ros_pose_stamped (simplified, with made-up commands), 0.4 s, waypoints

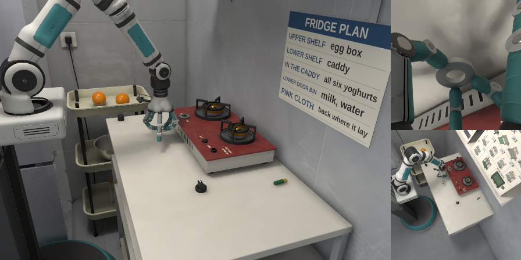R 526 98 54, 0 0 -100, 100 -3 0, 42, tips 0 -30 132, 99 -32 140, 17 23 133, -17 23 133, -99 -32 140. Base. Camera 236 -1107 626, 31 85 -42, 94 -34 2
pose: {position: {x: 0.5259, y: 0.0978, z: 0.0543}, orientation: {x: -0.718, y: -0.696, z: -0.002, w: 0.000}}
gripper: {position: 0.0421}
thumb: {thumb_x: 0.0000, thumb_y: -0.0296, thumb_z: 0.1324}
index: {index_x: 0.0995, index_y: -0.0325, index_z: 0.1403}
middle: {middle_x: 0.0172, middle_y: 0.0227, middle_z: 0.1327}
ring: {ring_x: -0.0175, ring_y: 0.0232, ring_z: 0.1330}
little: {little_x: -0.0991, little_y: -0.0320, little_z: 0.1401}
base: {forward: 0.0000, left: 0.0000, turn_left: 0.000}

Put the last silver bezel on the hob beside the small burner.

pose: {position: {x: 0.5621, y: 0.0412, z: 0.1131}, orientation: {x: -0.718, y: -0.696, z: -0.001, w: 0.001}}
gripper: {position: 0.0271}
thumb: {thumb_x: 0.0000, thumb_y: -0.0228, thumb_z: 0.1286}
index: {index_x: 0.0972, index_y: -0.0320, index_z: 0.1410}
middle: {middle_x: 0.0123, middle_y: 0.0160, middle_z: 0.1280}
ring: {ring_x: -0.0131, ring_y: 0.0156, ring_z: 0.1285}
little: {little_x: -0.0908, little_y: -0.0290, little_z: 0.1449}
base: {forward: -0.0002, left: -0.0001, turn_left: 0.000}
